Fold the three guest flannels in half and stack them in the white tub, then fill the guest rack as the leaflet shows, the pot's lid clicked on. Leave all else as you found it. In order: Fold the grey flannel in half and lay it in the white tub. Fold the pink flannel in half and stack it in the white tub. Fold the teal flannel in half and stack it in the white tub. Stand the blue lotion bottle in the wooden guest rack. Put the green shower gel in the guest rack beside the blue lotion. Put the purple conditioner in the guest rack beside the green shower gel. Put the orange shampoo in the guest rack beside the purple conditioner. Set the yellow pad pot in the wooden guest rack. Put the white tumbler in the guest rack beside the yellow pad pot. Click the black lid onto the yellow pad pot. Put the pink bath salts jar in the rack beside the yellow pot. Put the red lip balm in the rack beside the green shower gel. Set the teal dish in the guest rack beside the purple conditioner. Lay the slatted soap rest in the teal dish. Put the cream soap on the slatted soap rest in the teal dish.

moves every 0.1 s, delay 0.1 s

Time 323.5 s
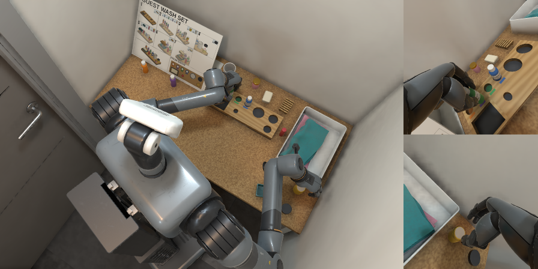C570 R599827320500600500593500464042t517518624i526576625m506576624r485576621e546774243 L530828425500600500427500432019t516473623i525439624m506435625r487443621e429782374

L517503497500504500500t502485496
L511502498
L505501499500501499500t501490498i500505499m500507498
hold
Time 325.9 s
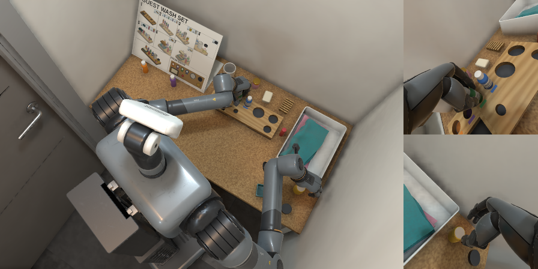C570 R599827320500600500593500464042t517518624i526576625m506576624r485576621e546774243 L539837424501600500422501437019t517474624i525439625m506436625r487443621e437782375

L500500501t501484496i500506498m500507498
hold
hold
Lm500507497
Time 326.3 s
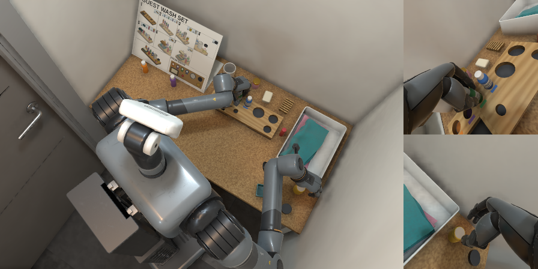C570 R599827320500600500593500464042t517518624i526576625m506576624r485576621e546774243 L539837424501600500422500437019t517473624i525440625m506436625r487443621e437782375

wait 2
L499501500t501492498i500503499m500504499
Lt500499500i500501500m500501500
Lt500501500i500499500m500499500r500499500
Lt500501500i500498500m500498500r500498500
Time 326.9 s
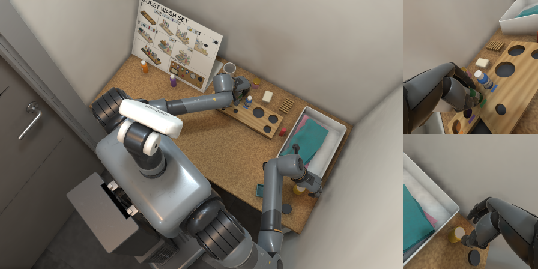C570 R599827320500600500593500464042t517518624i526576625m506576624r485576621e546774243 L539837424501600500422501437021t517474624i525439625m506435625r487443621e436782375

Lt500502500i500498500m500498500r500497500
Lt500502500i500497500m500497500r500496500
Lt500507500i501489500m500493500r499489500
Lt500509500i501486500m500490500r498483500
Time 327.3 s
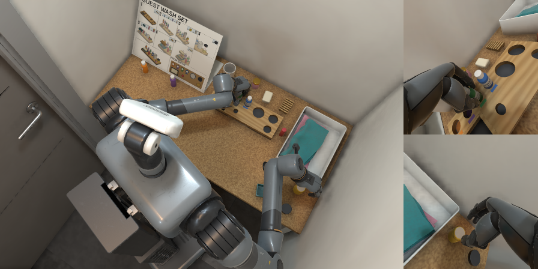C570 R599827320500600500593500464042t517518624i526576625m506576624r485576621e546774243 L539837424501600500422500437028t517477624i525434625m506431625r486437621e436782375

Lt500507500i501489500
Lt500503500
hold
hold
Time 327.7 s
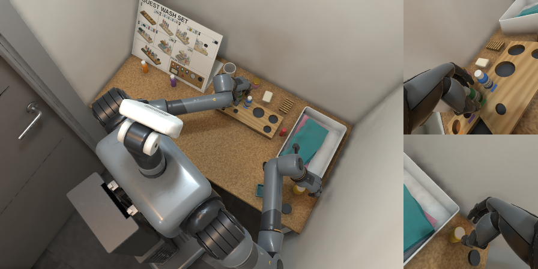C570 R599827320500600500593500464042t517518624i526576625m506576624r485576621e546774243 L539837424501600500422500437044t517484624i526423625m506423625r485423621e436782375

Lm500500499
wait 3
L500493500
L500485500
L499477500
L498472500
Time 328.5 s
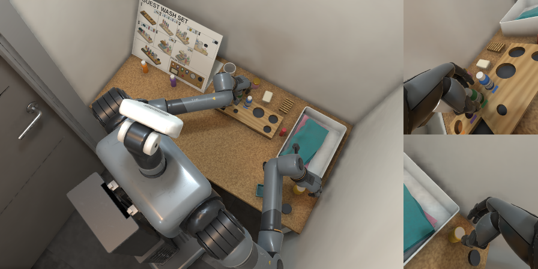C570 R599827320500600500593500464042t517518624i526576625m506576624r485576621e546774243 L539833424501600500422500437044t517484624i526423625m506423624r485423621e436782375

L494470501
L487473501500501501500
L477482502
L468491503500502500500
